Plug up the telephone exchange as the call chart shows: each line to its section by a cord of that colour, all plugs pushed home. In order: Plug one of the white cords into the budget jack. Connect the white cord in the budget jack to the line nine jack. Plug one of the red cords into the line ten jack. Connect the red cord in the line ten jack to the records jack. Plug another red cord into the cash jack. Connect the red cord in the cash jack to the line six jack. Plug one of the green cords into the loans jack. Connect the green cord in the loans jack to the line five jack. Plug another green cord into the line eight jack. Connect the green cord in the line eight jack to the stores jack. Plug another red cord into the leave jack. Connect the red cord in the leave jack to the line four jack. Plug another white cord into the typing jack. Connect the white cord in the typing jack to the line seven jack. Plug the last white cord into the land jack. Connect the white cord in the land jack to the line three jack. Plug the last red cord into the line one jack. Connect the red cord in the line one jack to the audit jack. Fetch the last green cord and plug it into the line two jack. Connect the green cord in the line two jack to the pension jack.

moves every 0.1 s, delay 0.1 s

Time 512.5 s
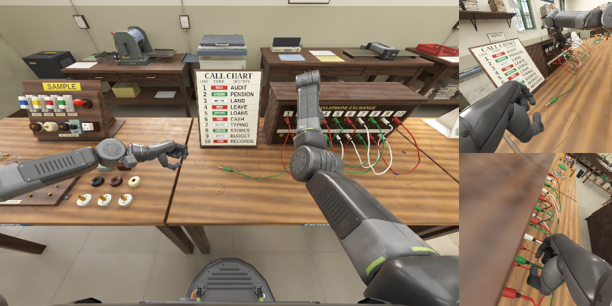C547 R582603393482597518597520487007t518531607i518563607m507544574r490541564l478540558e553580314 L453611346552585501445534423007t518469606i518437608m506457574r490460566l479461560e369557268 E500546

R502486452r500500502e495537483 L487499499
R500485445500499500500l500499501e475533482 L486499499
R491490440501494500500r500499501e456531478 L483500499500499500500
R480497439503488500500e451532471 L480500499
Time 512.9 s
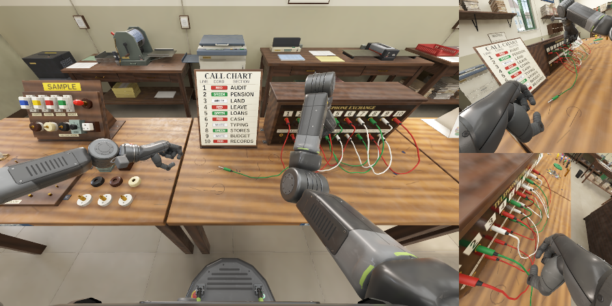C547 R581598372481596519597521491007t518531606i518562607m507544574r490541566l478539559e544594306 L447612346552585501446534423007t518469606i518437608m506457574r490460566l479461560e368558265 E500546

R464509452506480500500e465539461 L477499498
R450520467509472500500e483547453 L476499499
R440527478511466500500e500550447 L476499499
R438529483512465501500e514547446 L476499499
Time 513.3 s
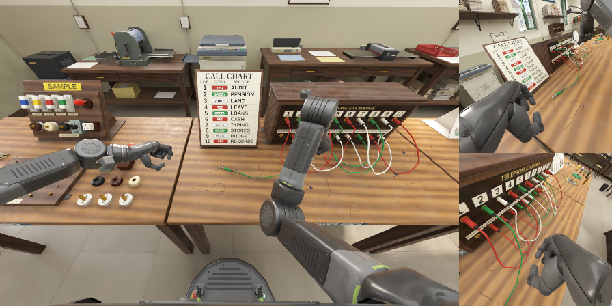C547 R562605356474594523594519528007t518531606i518562607m507544574r490540566l478539559e536613288 L437612346553585501446534423007t518469606i518437608m506457574r490460566l479461560e367558261 E500546

R437529485512465501500e527541446 L477499499500499500500
R437529485512465501500e537534449 L477499499
R436529485512464502500e547526454 L479499499
R437530486512465502500e555517463 L482499499
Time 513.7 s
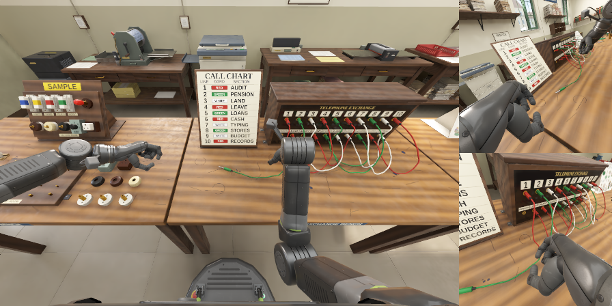C547 R536616350463590523568510572007t518531606i518562607m507544574r490540566l478539559e550627267 L427612346553585502447535423007t518469606i518437608m506457574r490460566l479461560e366558257 E500546

R439535493511468502500e559507476 L484499499
R444541502509472502500e555497493 L487500499
R458545514506482502500e538493505 L489500500
R473544524503491502500e513495509 L491500501
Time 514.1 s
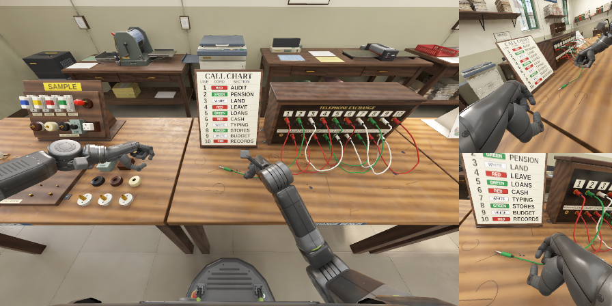C547 R512632350454587518536500593007t518531606i518562607m507544574r490540566l478539559e571627263 L421612345553585502447535423007t518469606i518437608m506457574r490460566l479461560e365557256 E500546

R485534524e497497509 L493499501
R491524518e498497509 L495499500499499500500
R497512510e501497507 L498499499
R501505504e502498504
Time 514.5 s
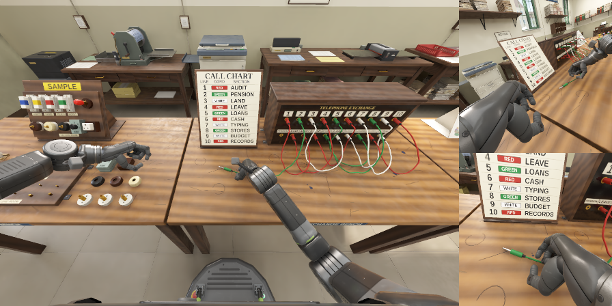C547 R508643357452586517534500594007t518531606i518562607m507544574r490540566l478539559e571626266 L418612345553585502448534422007t518469606i518437608m506457574r490460566l479461560e365557255 E500546

hold
hold
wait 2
R501499501
hold
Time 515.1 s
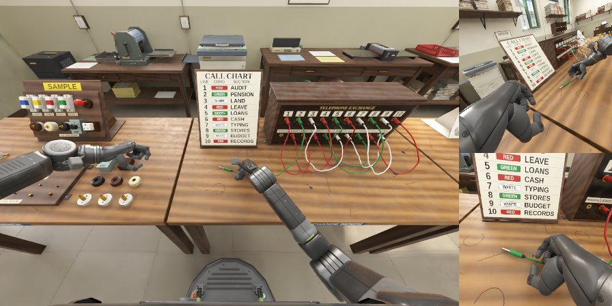C547 R508643357452586518534500594007t518531606i518562607m507544574r490540566l478539559e571626267 L418612345553585502448534422007t518469606i518437608m506457574r490460566l479461560e365557255 E500546

R501499501
hold
hold
hold
R493504508500501500500e499495512
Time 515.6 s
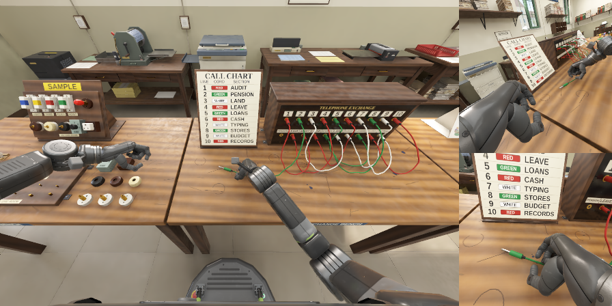C547 R508643358452586518534500594007t518531606i518562607m507544574r490540566l478539559e571626267 L418612345553585502448534422007t518469606i518437608m506457574r490460566l479461560e365557255 E500546

R486510516500502500500e499491523
R485513517e498490524
R489514513499502500500e494494515
R494514507e493498505
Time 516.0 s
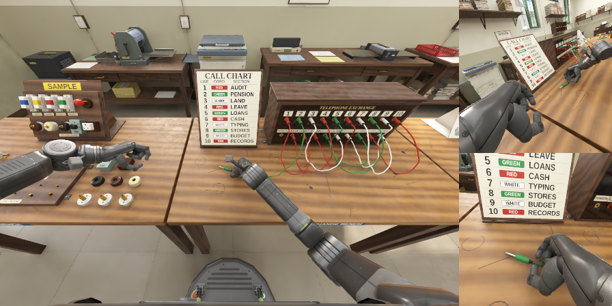C547 R502648364453586518536500593007t518531606i518562607m507544574r490540566l478539559e570623275 L418612345553585501448534422007t518469606i518437608m506457574r490460566l479461560e365557255 E500546

R498514502
R501508499
R501502499
hold
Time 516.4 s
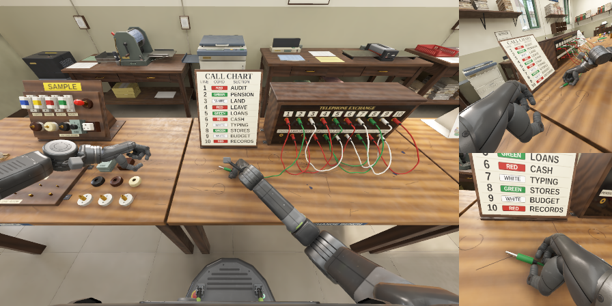C547 R501651365453586519537500593006t518532606i518562607m507544574r490540566l478539559e569623275 L418612345553585502448534422007t518469606i518437608m506457574r490460566l479461560e365557255 E500546

Rt499502501i500498501
Rt499505501i500496501
hold
Ri501495500
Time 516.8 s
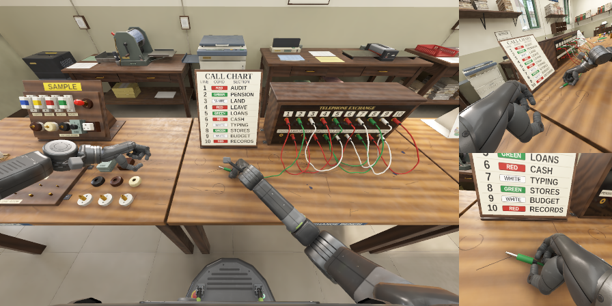C547 R501651365453586519537500593001t518535607i518559608m507544574r490540566l478539559e568623275 L418612345553585502448534422007t518469606i518437608m506457574r490460566l479461560e365557256 E500546

Ri501495500
Ri501495500
Rt500500499i500498499
Rt500504497i501495497m500500497r500500498l501500498
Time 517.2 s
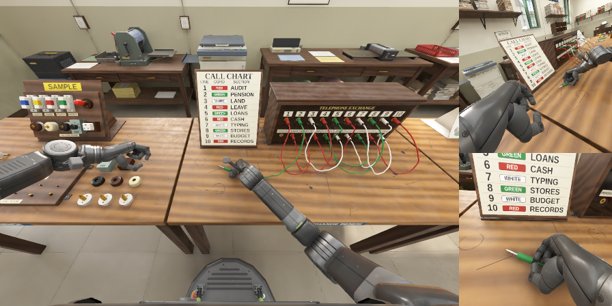C547 R501651365453586519537500593000t518536606i519555608m507544574r490540566l478539559e568623275 L418612345553585502448534422007t518469606i518437608m506457574r490460566l479461560e365557256 E500546

Rt500508495i501492495r500500497
Rm500500497r500500497l501501497
R502501499m500500497r500500497
R502498499m500500497r500500497l501500498
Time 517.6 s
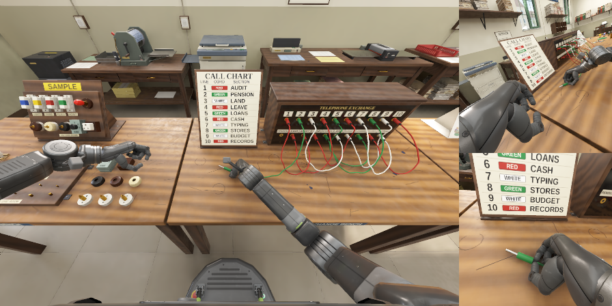C547 R501652365453586519537500593000t518537605i519554607m507544570r490540562l479540556e568623275 L418612345553585502448534422007t518469606i518437608m506457574r490460566l479461560e365557255 E500546

R502494499m500500497r500500497l500500498
R501487499t500506497i501494497m500500497r500500497l500500498
R501482500t500504499i501496499m500500497l500500498
R501477500t500503499i500497499m500500497r500501498l500501498
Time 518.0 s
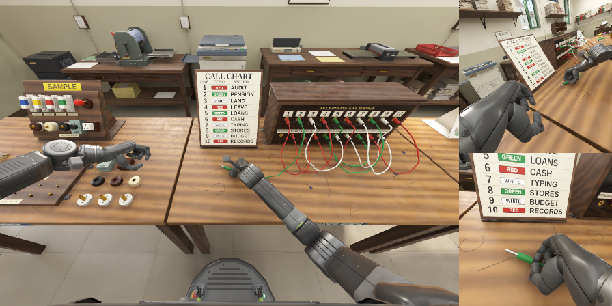C547 R501648364453586518537500593000t518537606i519554607m507544566r491540559l479540554e569622275 L418612345553585502448534422007t518469606i518437608m506457574r490460566l479461560e365557255 E500546

R501475500
R501483499t500504498m500501499r499501499
R501493499i501496498r499501499
hold
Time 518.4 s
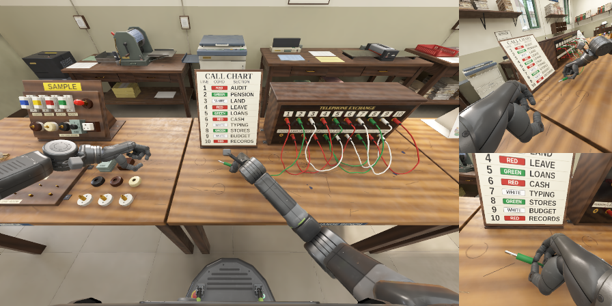C547 R501641364453586518537500593000t518536606i519554608m507545564r490541558l479541552e569621277 L418612345553585502448534422007t518469606i518437608m506457574r490460566l479461560e365557255 E500546

hold
hold
hold
hold
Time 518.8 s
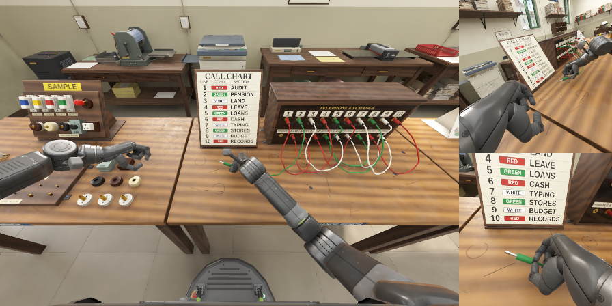C547 R501641364453586518537500593000t518536606i519554608m507545564r490541557l479541552e569621277 L418612345553585502448534422007t518469606i518437608m506457574r490460566l479461560e365557255 E500546

Rt501506497i501495497r500501500e508495507
R500499500i501494497m500500499r500501499l500501499e518487515
Re525481521
Rr500501499e525478522
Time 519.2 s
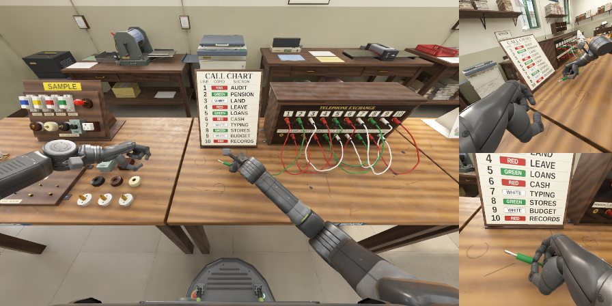C547 R501641364453586519537500593000t518536606i519554608m507545564r490542557l478542552e575617282 L418612345553585502448534422007t518469606i518437608m506457574r490460566l479461560e365557255 E500546

Re523476522
Re520474522
Re518473522
Re515472521
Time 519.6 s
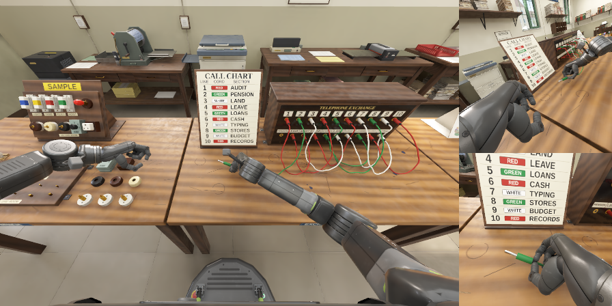C547 R501641364453586519537500593000t518536606i519554608m507545563r490543556l478542551e583607292 L418612345553585502448534422007t518469606i518437608m506457574r490460566l479461560e365557255 E500546

Re512471521
Re510470521
R504495494500502500500e508476515 L502499499
R509488486499507499500e507488505 L505498499
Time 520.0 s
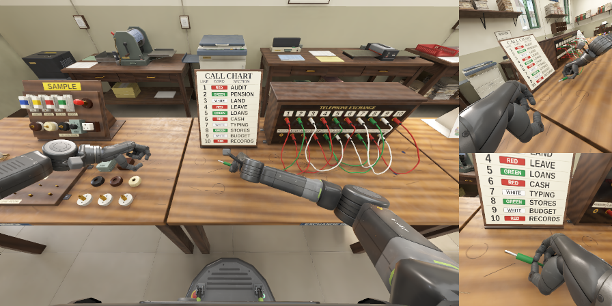C547 R501640364453586519538500593000t518536606i519554608m507545563r490543556l478542551e587595299 L418612345553585501448534422007t518469606i518437608m506457574r490460566l479461560e365557255 E500546

R515479475498513499500e506497499 L508498499
R519472466497518499500t501507497i501494497m500500499e504501497 L510499498
R526470462496523498500t501508496i501492496e502500499 L512499498
R534471462495527497500t501510495i502491495e501497501 L514498499
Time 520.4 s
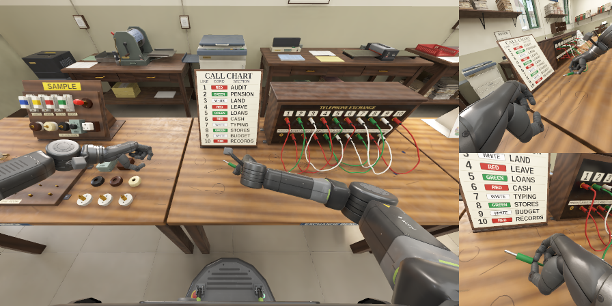C547 R509630352460588527559502580000t518537606i519553608m507545563r490543556l478542551e590594298 L422612345553585502448534422007t518469606i518437608m506457574r490460566l479461560e365557256 E500546

R541479467494528496500t501511494i502490494e502498500 L515498499
R546488475493528496500t501513493i500489493e505497499 L516498499
R549496481492528496500t502514493i498489493e514471510 L518499499
R553499485491529495500i501488492e520443520 L520499499
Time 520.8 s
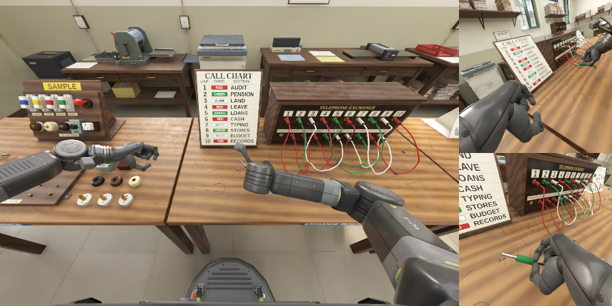C547 R528625341476592531586505551000t516538606i520553608m507545563r490543556l478542551e594589300 L428612345553585501448534422007t518469606i518437608m506457574r490460566l479461560e366557257 E500546

R557499487491530494500e522437517 L522499499501501501500
R559500487490531495500t503514492i502487492e520448507 L523499499
R558502489491530495500e520461499 L524498499
R556505496491528496500e518477493 L524498499
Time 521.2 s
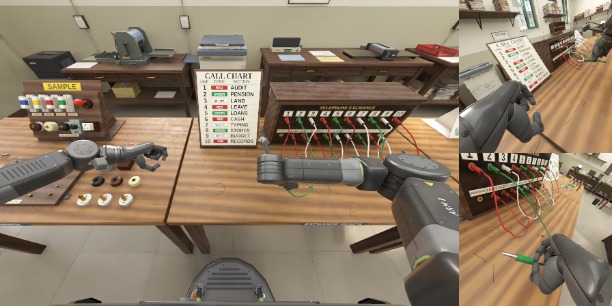C547 R552626336496597526599502511000t516538606i519553608m507545563r490543556l478542551e602568303 L437612345552585502447534423007t518469606i518437608m506457574r490460566l479461560e366558260 E500546

R549510508493523497500e513491492 L524499498
R534515527495513498500t503513493 L524498498
R519516541498505499500t503509495i502491495r500501499l500500499 L523498499
R508510547 L521499499
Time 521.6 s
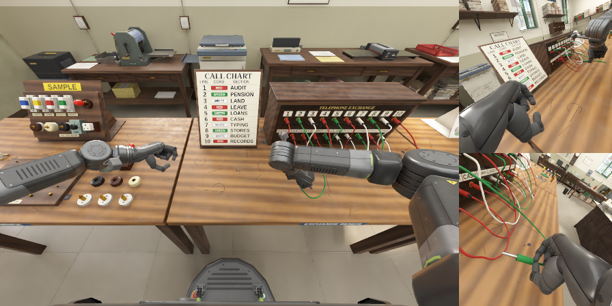C547 R567632346504598519599498489000t516538606i519553608m507545563r490543556l478542551e604566302 L446612345552585502447534423007t518469606i518437608m506457574r490460566l479461560e367558264 E500546

R503504548t503511494i502490494 L518499499
R500500548t503512493i502489493e476497517 L517499498
R499499547t504514492i503488492e474496517 L515498498
R499498545503499500500t503514492i502487491e474498515 L514498498
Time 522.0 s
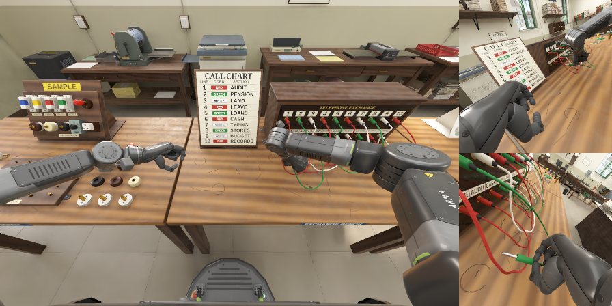C547 R567633365504598518599498488000t516538606i520552608m507545563r490544555l478542550e595566308 L453612345552585502447534422007t518469606i518437608m506457574r490460566l479461560e369557268 E500546

R499499542505499500500e475500513 L511499498
R499499538507499500500e479505509 L509499499
R499499533509499500500 L508499499
R500500526509500500500 L507498499
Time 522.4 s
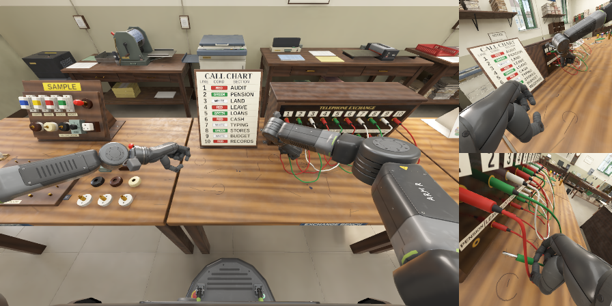C547 R567633382504596526599499488000t516538606i519552608m507545563r490544555l478542550e586567312 L457612344552585502447534423007t518469606i518437608m506457574r490460566l479461560e370556270 E500546

R500500519507500500500 L505498499
R500499510504499500500i502488492
Rt503509495i502491495
Rt502507497i501494497
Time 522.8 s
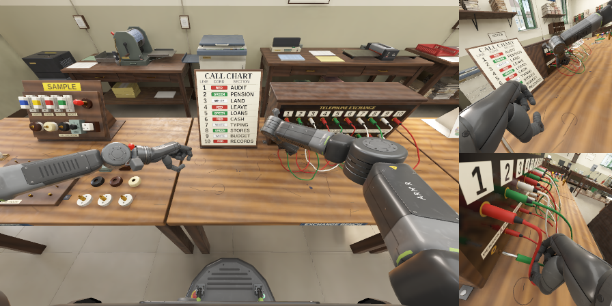C547 R567633387504595532599500489000t516538606i519552608m507545563r490544555l478542550e584568313 L458612344552585502447534423007t518469606i518437608m506457574r490460566l479461560e370556271 E500546

Ri501494496
hold
hold
L501499499
R500499498
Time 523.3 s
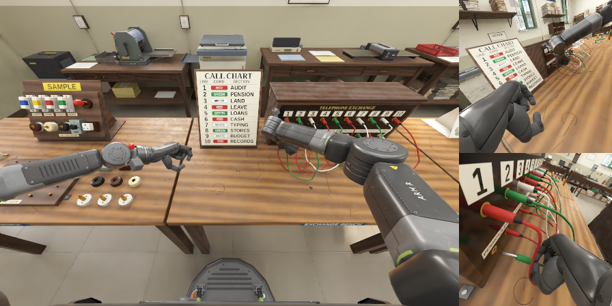C547 R567633387504595532599500489000t516537607i519553608m507545563r490544555l478542550e584568313 L458612344552585502447534423007t518469606i518437608m506457574r490460566l479461560e370556271 E500546

hold
hold
hold
hold
R502502503498503500500
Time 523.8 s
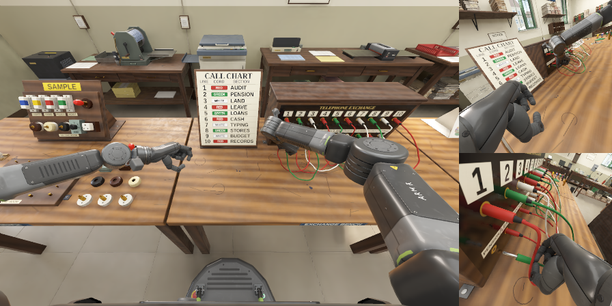C547 R567633387504595532599500489000t516537607i519553608m507545563r490544555l478542550e584568313 L458612344552585502447534423007t518469606i518437608m506457574r490460566l479461560e370556271 E500546

R502504507496505501500
R500504508496505501500
R500503506496504501500
hold
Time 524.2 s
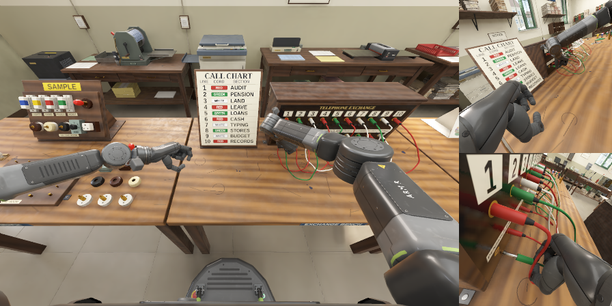C547 R567635390505596527598500482000t516537607i519553608m507545563r490544555l478542550e576569315 L458612344552585502447534423007t518469606i518437608m506457574r490460566l479461560e370556271 E500546

R501500500
hold
hold
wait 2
R500498503501500499500
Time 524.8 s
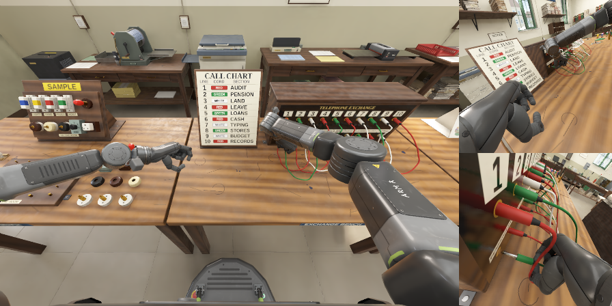C547 R567635390505596526598500482000t516537607i519553608m507545563r490544555l478542550e575569315 L458612344552585502447534423007t518469606i518437608m506457574r490460566l479461560e370556271 E500546

R500497506
R500497507501499500500
R501497507
R501497504
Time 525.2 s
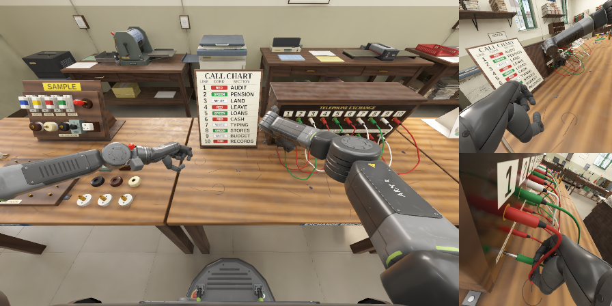C547 R567635393505596527599500483000t516537607i519553608m507545563r490544555l478542550e572569316 L458612344552585502447534423007t518469606i518437608m506457574r490460566l479461560e370556271 E500546

hold
hold
hold
hold
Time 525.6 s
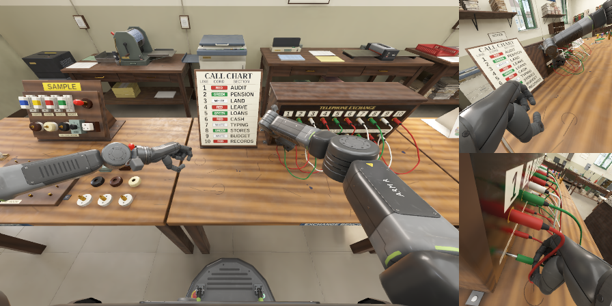C547 R567635394505596527599500483000t516537607i519553608m507545563r490544555l478542550e572569316 L458612344552585502447534423007t518469606i518437608m506457574r490460566l479461560e370556271 E500546

hold
R501495501505500499500
R501492504509501498500
R501493506514500498500
R500496507515500498500t503508496i502492496
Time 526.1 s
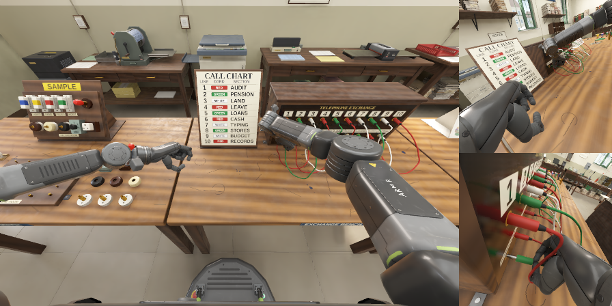C547 R567633395507593535598499482000t515537607i519553608m507545563r490544555l478542550e575569315 L458612344552585502447534423007t518469606i518437608m506457574r490460566l479461560e370556271 E500546

R500498510511500499500t504510495i502491495
R499498512t504511494i502490494
R499498513t503513493i500488493
R498497515t504514492i501488493
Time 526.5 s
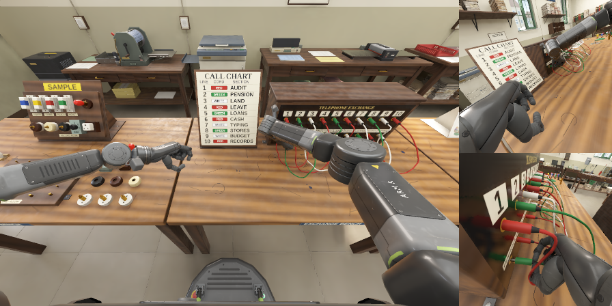C546 R567632399508589546598500482000t514537607i519553608m507545563r490544555l478542550e574570316 L458611345552585502447534423007t518469606i518437608m506457574r490460566l479461560e370556272 E500546

R499498516501499500500t505515491i503486492
R500498515
hold
R500497509
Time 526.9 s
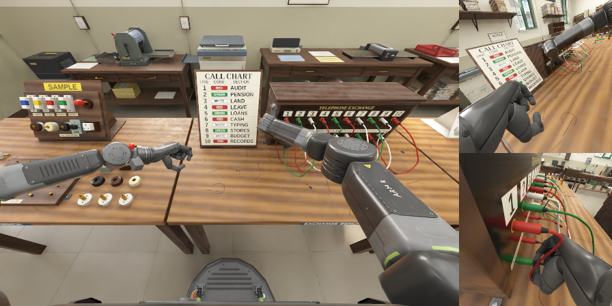C546 R567633401509588546598500482000t514537607i519553608m507545563r490544555l478542550e571571317 L458612345552585502447534423007t518469606i518437608m506457574r490460566l479461560e370556272 E500546

hold
hold
hold
hold
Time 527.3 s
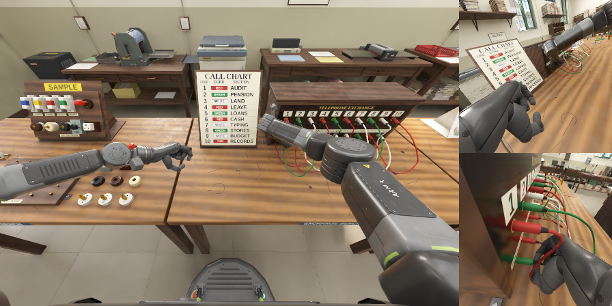C546 R567633402509588546598500482000t514537607i519553608m507545563r490544555l478542550e571571317 L458611345552585502447534423007t518469606i518437608m506457574r490460566l479461560e370556272 E500546

R500498505
R501499502t505514491i503487492r500499500
R501500500t505510494i502492495m500500503r500498502l500499501
R500499499t504501497i500502498m499499506r500499503l501499503e501496502
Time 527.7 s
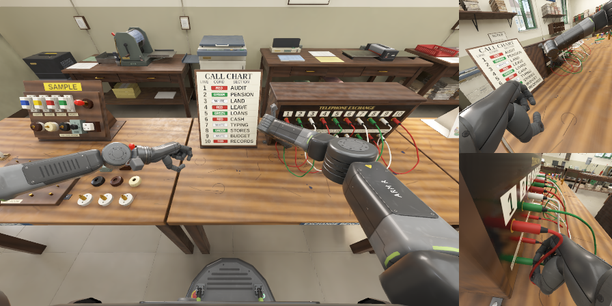C547 R567633401508588547598500482000t514537607i519553608m507545563r490543556l478542550e573571316 L458612345552585502447534423007t518469606i518437608m506457574r490460566l479461560e370556271 E500546

R500498499t503495500i499509500m499499510r500498509l501498508
R500496498t502493500i497509500m500499508r500499505l501499505
R501493490t502493501i498507501m500500505
R500489483r500500502l500500502 L499498498
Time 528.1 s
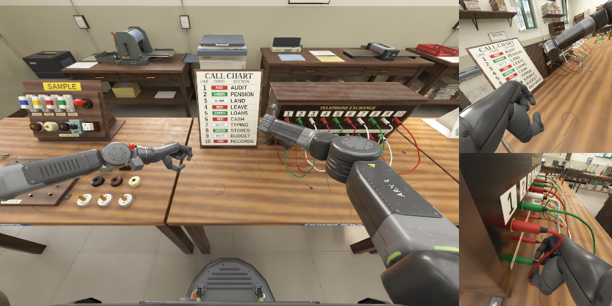C547 R567632399508588547598500483005t517532606i518562607m506543573r490541563l479540557e575569315 L458612344552585502447534423007t518469606i518437608m506457574r490460566l479461560e370556271 E500546

R501488474t501499500i500500501
R500488465t500501500i500499500 L498499499
R500489454r500500502l500500501e535493487
R501488443e538493484 L498499500
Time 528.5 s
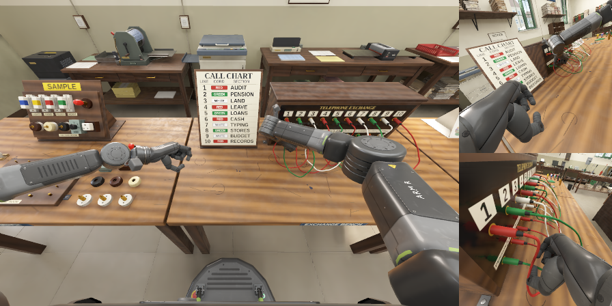C547 R567627388508588547598500483008t518530607i518563608m506543574r490541565l478540559e588566311 L457612344552585502447534423007t518469606i518437608m506457574r490460566l479461560e370556270 E500546

R501488436r500499501e538494481 L498498500
R501488436500499500500e534497480 L497499499
R499488444501490498500e532495479 L497499499
R496490455502480497500e529493479 L497500500
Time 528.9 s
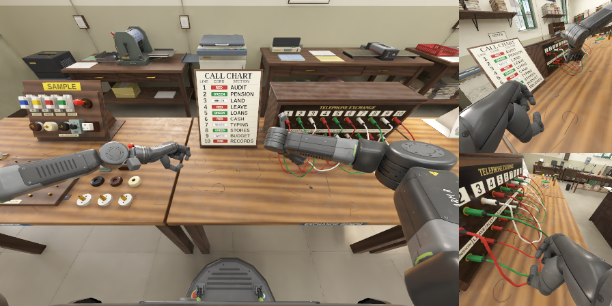C547 R567622363507588548599500485007t518531607i518563608m506543574r490540566l478539559e603564303 L456612345552585502447534423007t518469606i518437608m506457574r490460566l479461560e369556269 E500546

R494491467503473497500e528490478 L497499500
R493493478504469496500e527491477 L497499500
R493494486504466496500e527491474 L496499500
R493494490505464495500e529489470 L496499500
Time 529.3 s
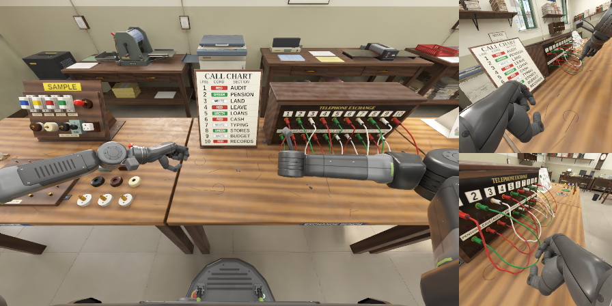C547 R564619351492585552597494524007t518531607i518563608m506543574r490540566l478540559e615560294 L455612345552585502447534423007t518469606i518437608m506457574r490460566l479461560e369557269 E500546

R493493492505463495500e529488466 L497499499500499499500
R492494493505462495500e528489462 L497499499
R492494495505463496500e526491459 L497499499500500500500
R492494497506463496500e523491459 L497498500
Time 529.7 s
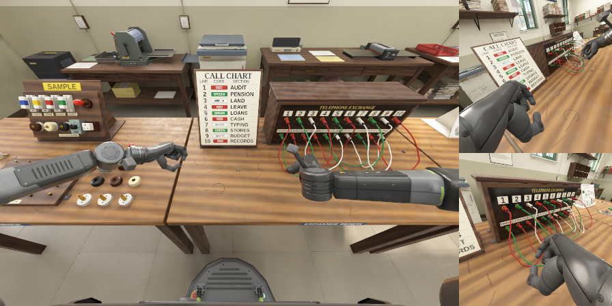C547 R559617348471583548570485569007t518531607i518563608m506543574r490540566l478540559e626555279 L453612345553585502448534422007t518469606i518437608m506457574r490460566l479461560e369557268 E500546

R492495499506463496500 L497499500
R492495500505463496500 L497500500
R492495500505462495500 L497500500
R492494501505462495500 L498500500
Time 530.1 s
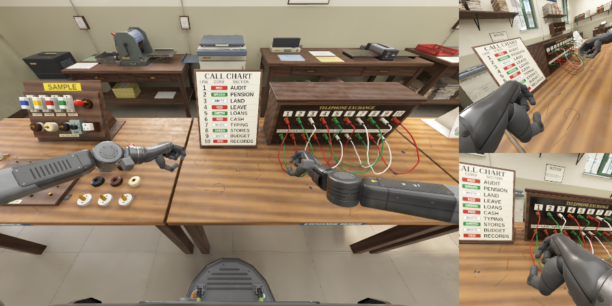C547 R555615347454582534525475594007t518531607i518563608m506543574r490540566l478540559e633553266 L452612345552585502447534422007t518469606i518437608m506457574r490460566l479461560e368558267 E500546

R491495501505463496500 L498499500
R491494502505464497500 L498499501
R491493502505465497500
R492493501505469497500e489475524 L498500500
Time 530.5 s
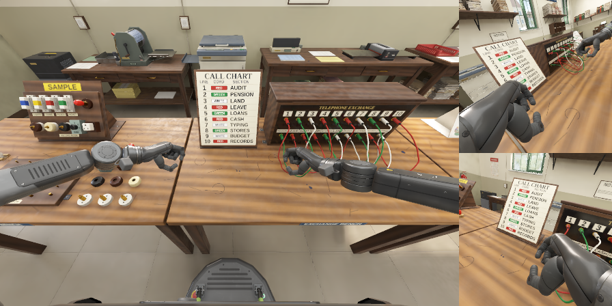C547 R551613346446583513472468591007t518531607i518563608m506543574r490540566l478540559e631545269 L451612345552585502447534422007t518469606i518437608m506457574r490460566l479461560e368558267 E500546

R494495500504476497500e492487517
R495498499502484498500e495496511
R497498499501492499500
hold
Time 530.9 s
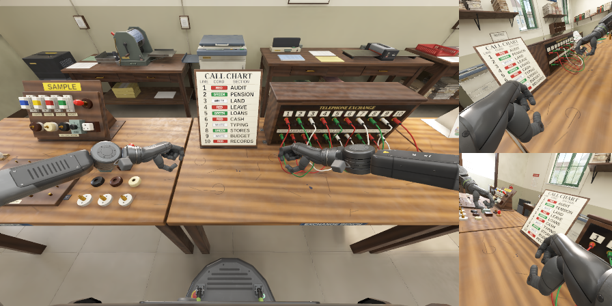C547 R548612346448585501445466576007t518531607i518563608m506543574r490540566l478540559e629542275 L451612345552585502447534422007t518469606i518437608m506457574r490460566l479461560e368558266 E500546

L500499500
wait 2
L500499499
hold
R500499500 L499499499
R499499500
hold
